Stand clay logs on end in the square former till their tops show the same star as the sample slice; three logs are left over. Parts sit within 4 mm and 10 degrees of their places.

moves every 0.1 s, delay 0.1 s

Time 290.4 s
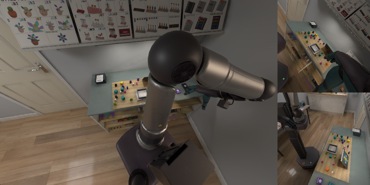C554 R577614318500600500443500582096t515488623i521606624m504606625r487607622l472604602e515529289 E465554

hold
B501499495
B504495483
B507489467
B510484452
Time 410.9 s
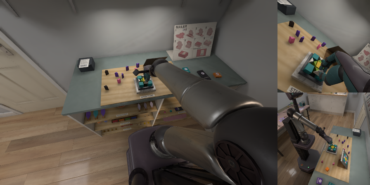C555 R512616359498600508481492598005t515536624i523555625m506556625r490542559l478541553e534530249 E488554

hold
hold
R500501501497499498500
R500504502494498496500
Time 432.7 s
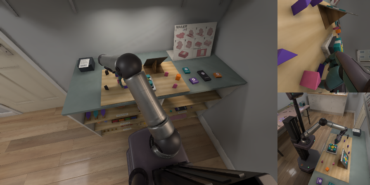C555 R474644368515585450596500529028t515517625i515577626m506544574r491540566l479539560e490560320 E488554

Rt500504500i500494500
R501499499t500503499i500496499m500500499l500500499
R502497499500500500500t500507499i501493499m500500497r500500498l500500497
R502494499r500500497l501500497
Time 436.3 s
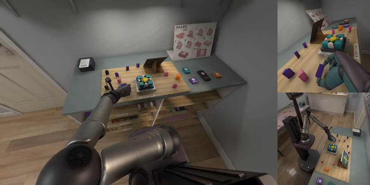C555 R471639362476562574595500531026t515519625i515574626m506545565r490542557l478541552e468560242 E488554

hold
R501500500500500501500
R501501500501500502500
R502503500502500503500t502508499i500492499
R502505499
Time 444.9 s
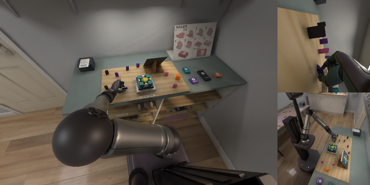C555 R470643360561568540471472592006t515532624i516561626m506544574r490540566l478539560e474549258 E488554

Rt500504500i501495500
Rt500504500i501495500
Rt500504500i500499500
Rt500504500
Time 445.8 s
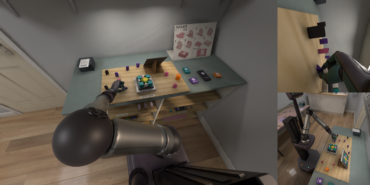C555 R470643360561568540471472592000t515537624i516556626m506544571r490540563l479539557e474549258 E488554

Rm500500497
R501498499m500500497r500500497l500500498
R501490499
R501479499500499502500m500500497r499501498l500501498
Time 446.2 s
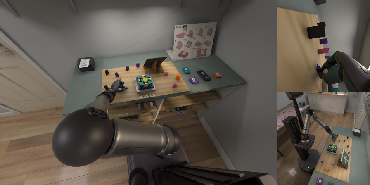C555 R470642360561568540471472592000t515537624i516555625m506544568r491540559l479539554e475549258 E488554

R502466500496493510500
R503458499490486520500t501507498i501493498m500500498l500501499e577452503
R504458499485482529500r500502499l500501499e602448512
R503463498481481533500e613457521
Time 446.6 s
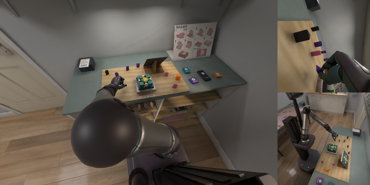C555 R470631360543581540465474590000t515537624i516555626m506544565r490541558l478541553e496536259 E488554

R500473497481483531500e599472524
R497481497482487527500
R495486496484490523500
R494489497486492520500
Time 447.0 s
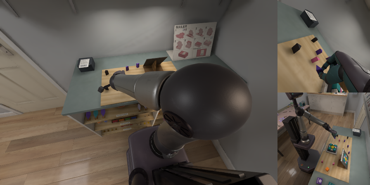C555 R467624358509597524458481589000t515537624i516555626m506544565r490542557l478541552e523528266 E488554

R494492498489495517500
R495496498491497514500
R495499498492498512500
R496501498492498511500
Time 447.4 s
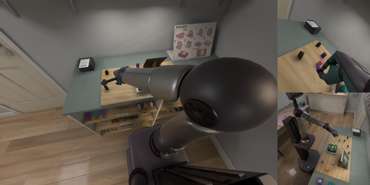C555 R464623357491599512456485589000t515537624i516555626m506544565r490542557l478541552e527528267 E488554

R497502498492498511500
R497502498492498510500
R497503498492499511500
R497505498491499513500
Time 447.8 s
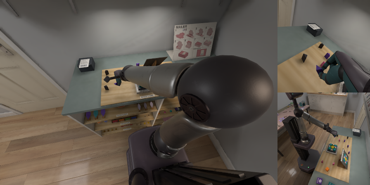C555 R463624356479598503456488589000t515537624i516555626m506544565r490542557l478541552e526528269 E488554

R497508499490500514500e495501512
R498509499490500515500e495501515
R498509500490501515500e494502517
R499514499487502519500e490503524
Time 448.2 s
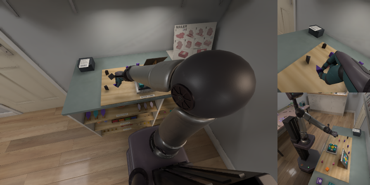C555 R461627355464593492458492590000t515537624i516555626m506544565r490542557l478541552e524529273 E488554

R500523499483504525500e484506537
R501528501482505528500
R502528503485505525500t502508498
R502521503490504518500
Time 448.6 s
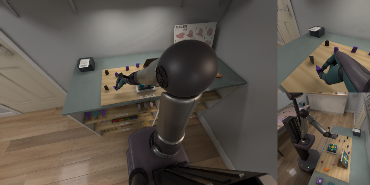C555 R460635355440577477463499593000t515537624i516555626m506544565r490542557l478541552e518531286 E488554

R502513501495503510500
hold
hold
hold
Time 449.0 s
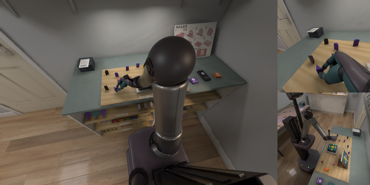C555 R460638355433570476466500594000t515537624i516555626m506544565r490542557l478541552e516533292 E488554

hold
R502500500500500501500
R502501501500500502500
R502502501499500503500
R501504501
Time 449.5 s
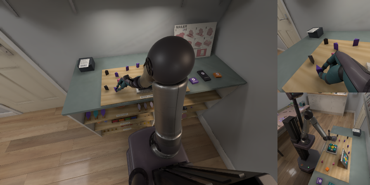C555 R460638355432569476466500594000t515537624i516555626m506544565r490542557l478541552e515533293 E488554

R501505500
R501506500
R501505499
hold
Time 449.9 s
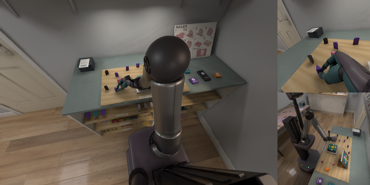C555 R460640356431568475466500594000t515537624i516555626m506544565r490542557l478541552e514534295 E488554

hold
R501500499
hold
hold
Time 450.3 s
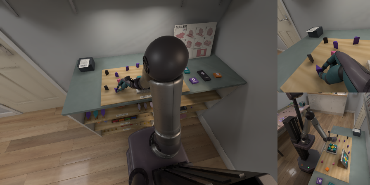C555 R460641355431568475466500594000t515537624i516555626m506544565r490542557l478541552e514535296 E488554

Rt501504499i501496499
Rt499500500i500499500
Rt500498500i500502500
Rt500496500i499504500
Rt500490500i499511499m500500502r500500502l500500502
Rt500488500i499513499m500501504r500500503
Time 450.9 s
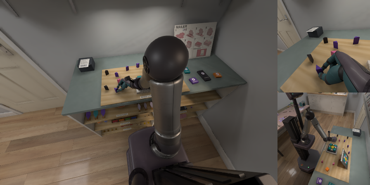C555 R460641355431568475466500594002t515534625i516558626m506544565r490542557l478541552e514535296 E488554

Rt500492500m500500504r500500504l500498505
Ri500504500m500501504r500500503
Rm500500502r500497504l500500503
Rm500500502r500498504l501500502
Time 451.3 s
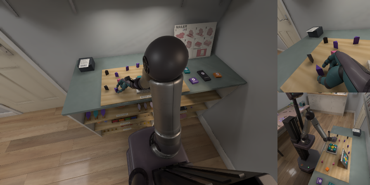C555 R460641355431568475466500594018t515524625i515570625m506545570r490542562l478539557e514535296 E488554

Rm500500502
hold
R504495500m500500502r500500501l500500501
R509488502
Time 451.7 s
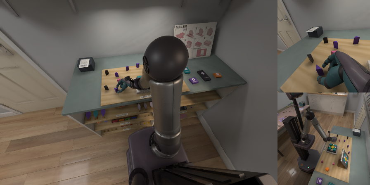C555 R460641355431568475466500594018t515524625i515570625m506545572r490540566l479539559e514535296 E488554

R511479503502500494500m500499501
R510472502506500484500m500499501
R505471500508500477500
R500474499509500476500
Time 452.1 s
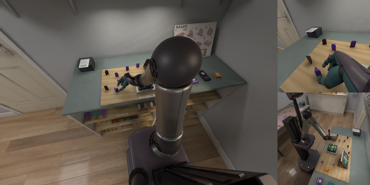C555 R463634356441578478465501594018t515524625i515569625m507544574r490540566l479539560e519531285 E488554

R497480499509500477500
R495483499509500479500e507496472
R494484499509500480500e502497476
R493485498508500481500
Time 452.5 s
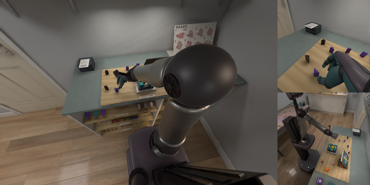C555 R463629356463592486465501594018t515524625i515569625m507543574r490540566l479539560e522529274 E488554

R493486498508500481500
R493487498507500481500
R493488498507500482500
R494488498507501482500
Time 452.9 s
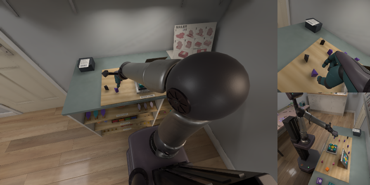C555 R461625355483598493465501594018t515524625i515569625m507543574r490540566l479539560e522529270 E488554

R495489498507501482500
R497491499506501487500
hold
hold
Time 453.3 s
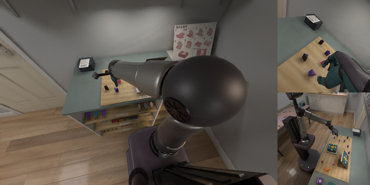C555 R460622355499600500466500594018t515524625i515569625m507543574r490540566l479539560e520529269 E488554

hold
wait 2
Ri500501501m500500501
Rt499493501i500510502m499501507
Rt499480502i502519502m498511532
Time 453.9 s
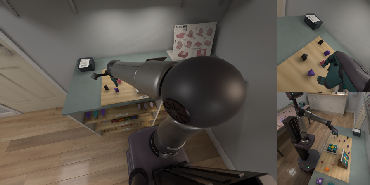C555 R460622355499600500466500594019t515524625i515571626m506543575r490540566l479539560e520529269 E488554

Rt500470499i505526499m497538546
Rt501473497i507524497m500558538
Rt501483497i506516497m502543517
Rm502524502
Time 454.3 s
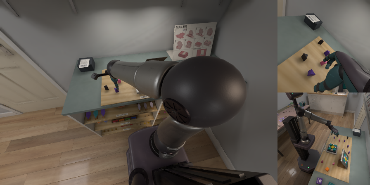C555 R460622355499600500466500594089t515492624i521601625m504590625r490540566l479539560e520529269 E488554

Rm501511499
Rm500507500
hold
hold
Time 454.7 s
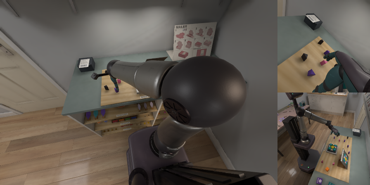C555 R460622355499600500466500594096t516488623i524606624m506607625r490540566l479539560e520529269 E488554

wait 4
R502498504t499515501i500486501m500489500
R503497510500499500500t499516501i500485501m500488500
R504496516t500514501i500488500m500489500
R505496520500498500500t500512500i500489500m500488500e487502505
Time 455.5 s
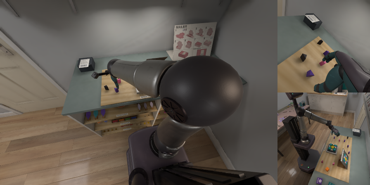C555 R460621358500600500465500594075t515503624i523591625m506595626r490540566l479539560e519529269 E488554

R507497526500497500500t500513500i500488500m500488500
R508498532500496500500t500512500i500488500m500488500
R510498536500496500500t500511500i500488500m500488500
R510498538500495500500t500509500i500488500m500488500
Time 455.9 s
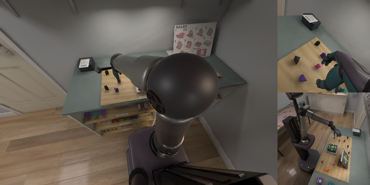C555 R462621368500600500462500592044t515518625i524575626m506579626r490540566l479539560e513530273 E488554

R510499539500495500500t500509500i500495500m500487500
R510499539501494501500t500503500i500495500m500494500
R510499539501494501500t500504500m500495500
R510499539501494501500t500503499i500496499m500498499r500500499
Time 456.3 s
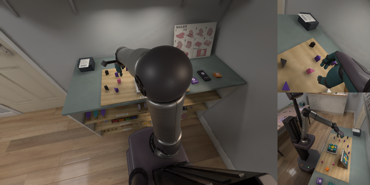C555 R465620381500600500456500590027t515525625i524567626m506568626r490540566l479539560e510532282 E488554

R510500539500494500500t500501500i500499500r500501500
R510500539500494500500t500501500r500500501
R510502539500494500500r500500501
R510503539501494501500
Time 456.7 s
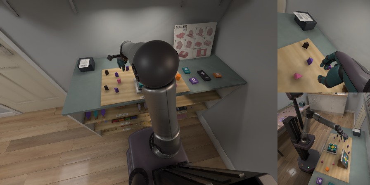C555 R468621394500600499450501586024t515527624i524566626m506566625r490540566l479539560e508535293 E488554

R510506538501495501500
R510508537501495501500
R509511535500495500500
R509514533500495500500e497519533
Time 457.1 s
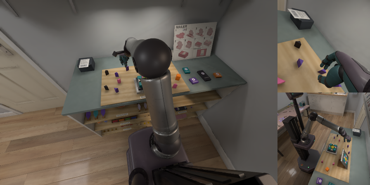C555 R471623407500600500444500583024t515528624i524566626m506566625r490540566l479539560e508540305 E488554

R507516527
R506516520501498501500
R504516512501498501500
R503514507
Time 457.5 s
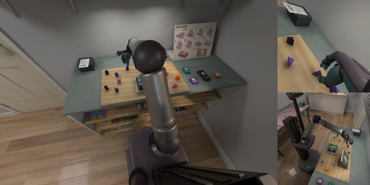C555 R472629414500600500441500581024t515528624i524566626m506566625r490540567l479539560e507545313 E488554

R502510503
hold
R501502500500500500500
hold
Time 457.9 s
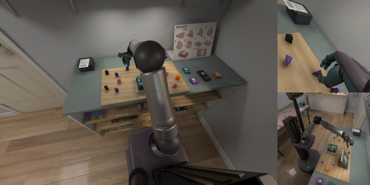C555 R472632415500600500441500581024t515528624i524566626m506566625r490540567l479539560e507546315 E488554

R501499499
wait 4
R501498499
hold
hold
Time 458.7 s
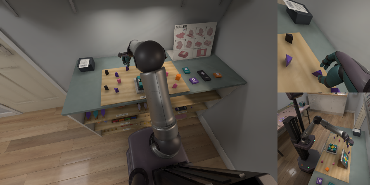C555 R472632415500600500441500581024t515528624i524566626m506566625r490540567l479539560e507546314 E488554

hold
R501507499t500505500i500494500m500496501
R501513499
R501513499t500505500i500494500m500495500
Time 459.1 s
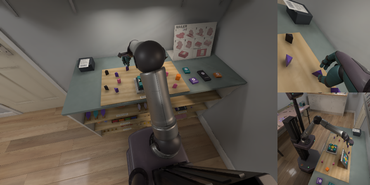C555 R472633415500600500441500581016t515531625i524562626m506563626r490540567l479539560e507547315 E488554

Rt500505500i500494500m500494500
Rt500505500i500494500m500495500
Rt500505500i500493500m500495500
R501500499t500500499i500498500m500494500
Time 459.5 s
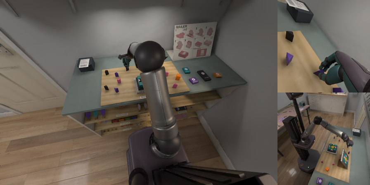C555 R472635415500600500441500581006t515535625i524556627m506557626r490540567l479539560e507547316 E488554

Rt500502499i499496498m500499499
Rt501510497i499494498m500498498r500500499l500500499
R501499499t502516495i499493497m500497497r500500497l501500497
R501491499500501500500m500495498
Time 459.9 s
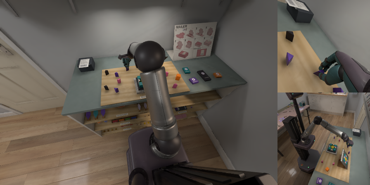C555 R472635415500600500441500581004t515536624i525554626m506557625r490540565l479539558e507547316 E488554

R502480498i498493497r500500497l501501497
R507464494498503499500i497492497m500494497r500500497
R514453487497506498500r500500497l500500498
R525454477495509497500t502513496r500500497l500500498
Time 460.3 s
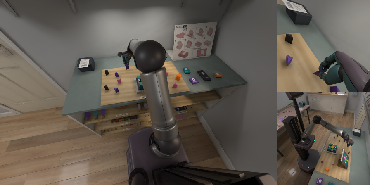C555 R474626413501600498443502582004t515537624i524554626m506556625r490540561l479540555e507544311 E488554

R535461468494511496500
R542472461492512495500r500501497l500501498
R546482457491513495500t502515495i498491497m499493497l500501498
R548490455491514496500t502517494i498490496l500501498
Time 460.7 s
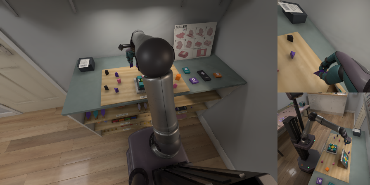C555 R486615402505599491455510589004t515537624i524554626m506556625r491541558l479541553e510537299 E488554

R549495454491514496500m500492496r499501498
R550498454491514496500t503517494i497490496l500501499
R549500454491513497500r500501499
R549501454491512497500
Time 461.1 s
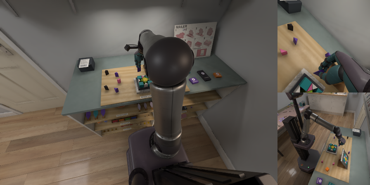C555 R502614387506598480470521593003t515537624i524554626m507556625r490542556l478542551e516532288 E488554

R548502455492511498500r500502499
R539504463494508498500
R528505473496505499500
R516504485
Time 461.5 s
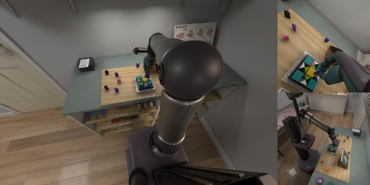C555 R515615374505596473480528594003t515537624i524554626m507556625r490543556l478542551e522529279 E488554

Rt502512496i498493498m499494498
hold
R501500499i498492497
hold
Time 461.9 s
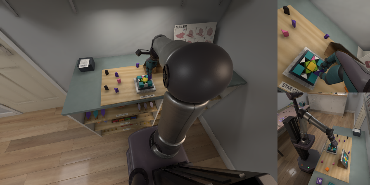C555 R517616372505596472481529594003t515537624i524554626m506556625r490543556l478542551e522529278 E488554

hold
hold
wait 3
R500503499501503497500
R500506499501506494500
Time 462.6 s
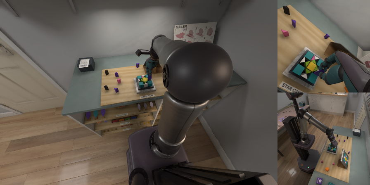C555 R517616372506596472482529594003t515537624i524554626m506556625r490543556l478542551e522529278 E488554

R499508499501506494500
R500507499
R500505501
R500502502501500499500
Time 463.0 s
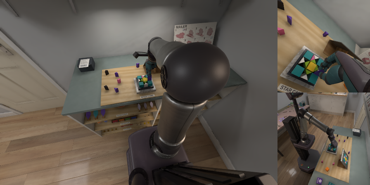C555 R517619372509596472488529595003t515537624i524554626m506556625r490543556l478542551e521529279 E488554

R501502499507500501500
R502503494513500502500
R503502493513500503500
R502501495508500502500
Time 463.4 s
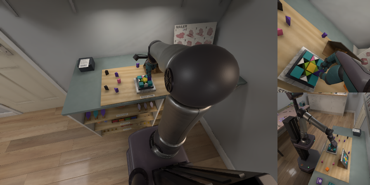C555 R517620372508598482488519597003t515537624i524554626m506556625r490543556l478542551e525529274 E488554

Rt503513496
R500500499
hold
hold
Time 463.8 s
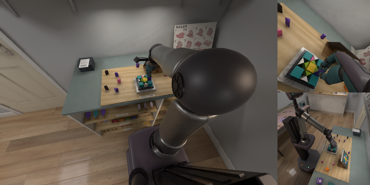C555 R517620372507599485488516598003t515537624i525554626m506556625r490543556l478542551e526528273 E488554

R502506495507500501500
R502512492512500502500
R503515490514500503500
R502515491512500503500
